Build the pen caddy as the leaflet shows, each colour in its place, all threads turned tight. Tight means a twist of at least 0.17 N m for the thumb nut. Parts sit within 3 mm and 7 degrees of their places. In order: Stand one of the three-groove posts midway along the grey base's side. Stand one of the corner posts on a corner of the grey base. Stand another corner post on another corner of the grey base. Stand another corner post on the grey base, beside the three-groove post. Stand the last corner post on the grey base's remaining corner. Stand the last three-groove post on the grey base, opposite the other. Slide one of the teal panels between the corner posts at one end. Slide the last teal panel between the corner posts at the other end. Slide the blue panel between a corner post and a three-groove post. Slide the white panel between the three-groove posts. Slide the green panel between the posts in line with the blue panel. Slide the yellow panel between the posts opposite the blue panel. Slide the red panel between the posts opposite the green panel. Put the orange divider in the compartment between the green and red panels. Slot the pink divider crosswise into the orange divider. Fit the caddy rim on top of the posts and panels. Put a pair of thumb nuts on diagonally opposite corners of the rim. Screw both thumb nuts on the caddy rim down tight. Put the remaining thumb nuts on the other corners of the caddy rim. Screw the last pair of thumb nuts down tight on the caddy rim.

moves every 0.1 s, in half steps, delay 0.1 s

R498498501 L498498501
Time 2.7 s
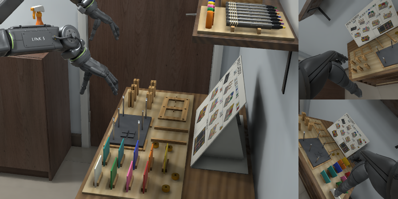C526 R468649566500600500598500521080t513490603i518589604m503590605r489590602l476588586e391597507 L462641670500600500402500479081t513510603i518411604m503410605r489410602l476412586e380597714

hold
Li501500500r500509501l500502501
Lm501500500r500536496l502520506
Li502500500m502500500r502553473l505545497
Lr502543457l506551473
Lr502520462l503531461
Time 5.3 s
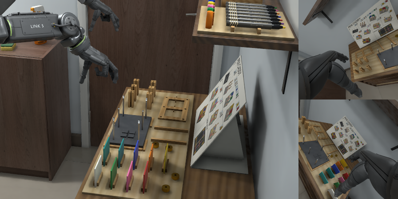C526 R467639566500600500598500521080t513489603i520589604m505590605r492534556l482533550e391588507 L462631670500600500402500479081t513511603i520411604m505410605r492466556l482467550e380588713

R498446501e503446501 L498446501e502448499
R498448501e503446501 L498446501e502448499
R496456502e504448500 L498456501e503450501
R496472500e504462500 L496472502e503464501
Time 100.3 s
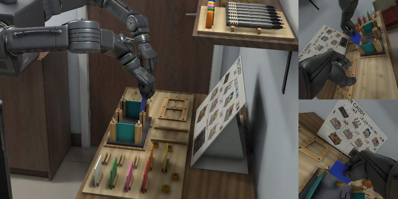C526 R505681626499600501596501470000t513532604i520545606m505545605r491535548l482535543e456607566 L504677674500600500448500585032t513483604i520439605m505438606r491466555l482468550e441615744

hold
hold
R499500498
R499496498
R499484498
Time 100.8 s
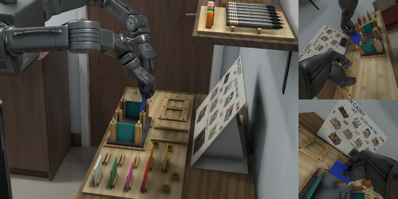C526 R505681626499600501596501470000t513532604i520545606m505545605r491535548l482535543e456607566 L504677674500600500448500585032t513483604i520439605m505438606r491466555l482468550e441615744

R497476497
hold
hold
hold
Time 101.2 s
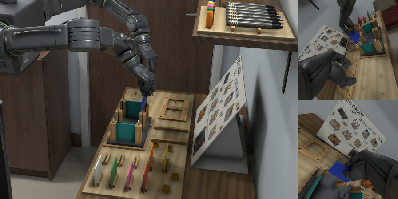C526 R505678625499600501596501470000t513532604i520545606m506546605r491535548l482535543e456605566 L504677674500600500448500585032t513483604i520439605m505438606r491466555l482468550e441615744

hold
R499498498502498499500
R498500496509492491500
R495502494517482484500
R493504494517482484500
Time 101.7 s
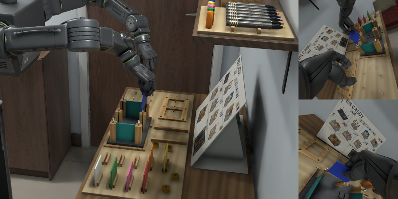C526 R505678626500600502596500472000t513532604i520545606m506546605r491535548l482535543e456605565 L504677674500600500448500585032t513483604i520439605m505438606r491466555l482468550e441615744

R493506494
R495508494
R498508495
R498506496497500499500
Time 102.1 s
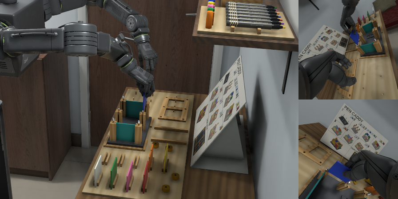C526 R504679625507599510598495479000t513532604i520545606m506546605r491535548l482535543e455606559 L504677674500600500448500585032t513483604i520439605m505438606r491466555l482468550e441615744

R498504501491500500500
R497506503489500500500
R498506505489500500500t499507497
R498506505
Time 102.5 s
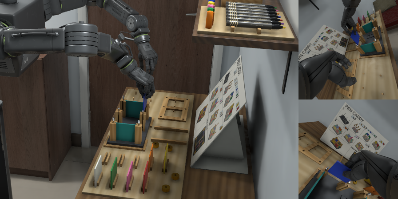C526 R505680625507600506598494479000t513532604i520545606m506546605r491535548l482535543e455607561 L504677674500600500448500585032t513483604i520439605m505438606r491466555l482468550e441615744

hold
hold
hold
R497520497e502510505
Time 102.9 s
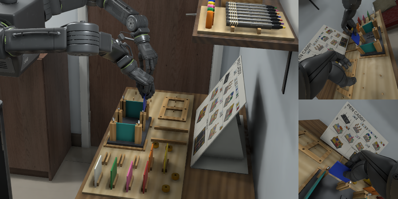C526 R505681626507600503598494479000t512532604i520544605m506546605r491535548l482535543e456607563 L504677674500600500448500585032t513483604i520439605m505438606r491466555l482468550e441615744

R497540497e505520511
R497558497502502499500
R496564495503502497500
R496564495503502497500t501507498m499496498
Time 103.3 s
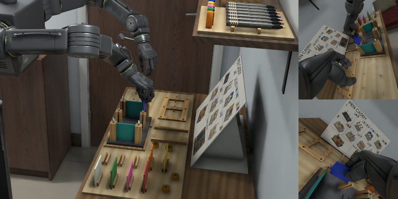C526 R505686626507600504598494479000t512532604i520544605m506546605r491535548l482535543e456610564 L504677674500600500448500585032t513483604i520439605m505438606r491466555l482468550e441615744

R496558495503502497500t501505499i499497499m500497499
R497540497t500502500i500499500m500499500
R497524497t500499500i500501500m500501500
Ri500501500m500502500
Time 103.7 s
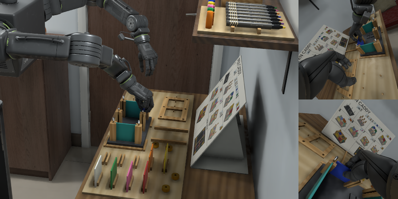C526 R504696625508600505597493478001t512532604i520545606m506546605r491535548l482535543e457617565 L504677674500600500448500585032t513483604i520439605m505438606r491466555l482468550e441615744

Rt500498500i500502500m500502500
Rt500498500i500503500m500503500
Rt500495500i500507500m500506500r500500501l500500501
R497498499t500496500i500507500r500499504l500498502
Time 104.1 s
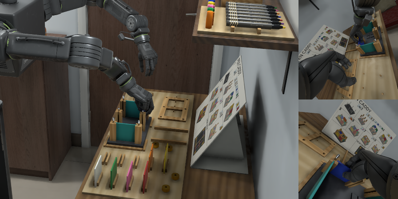C526 R504697625509600505597493478005t512530604i520547606m505548605r491535548l482535543e457618565 L504677674500600500448500585032t513483604i520439605m505438606r491466555l482468550e441615744

Rr500499503l501498503
Rr501498503l500499502
Rr500498503
Rl500500501
R497498499r500500502
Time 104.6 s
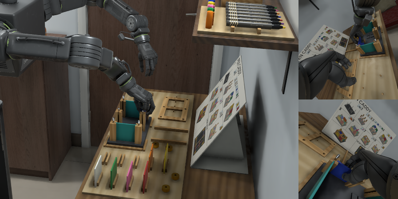C526 R504697625509600505597493478015t512526604i520554606m505553605r492534552l482533546e457618565 L504677674500600500448500585032t513483604i520439605m505438606r491466555l482468550e441615744

Rl500500501
Rr500501501l500500501
Rl500500501
Rr500501501l501500503
Rl501500501
R497482497r500500501l500500501
R497456497l500500501e498470496
R493426490t500498500i500501500m500501500e494450481
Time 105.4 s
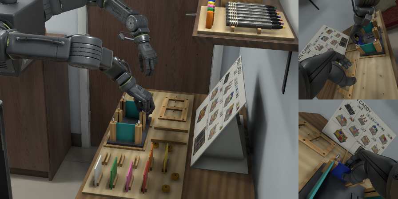C526 R504697625509600505597493478015t512526604i520554606m505553605r492534555l482533549e457618565 L504677674500600500448500585032t513483604i520439605m505438606r491466555l482468550e441615744

R487404475e486430465
R475410445499498503500m500501500e476432438
R461442408e464448406
R449474378497496503500e452468385
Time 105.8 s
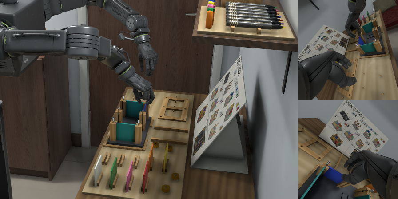C526 R503684622509600505597493478018t512524604i520554606m505554605r492534556l482533550e455608559 L504677674500600500448500585032t513483604i520439605m505438606r491466555l482468550e441615744

R442494362498496505500e441476380
R439500356496496506500
R437504357496496506500
R437504357496496506500e406510376
